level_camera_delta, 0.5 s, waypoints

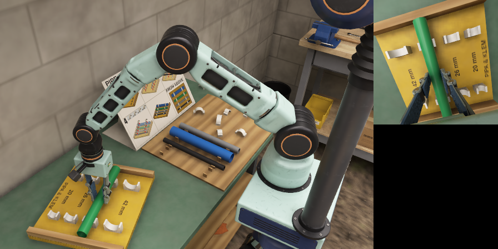R -260 886 762, 0 100 0, -98 0 21, 30. Base. Camera 943, 1 61 79, 100 -2 0

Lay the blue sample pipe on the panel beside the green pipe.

R500495500500499500515 B500500500
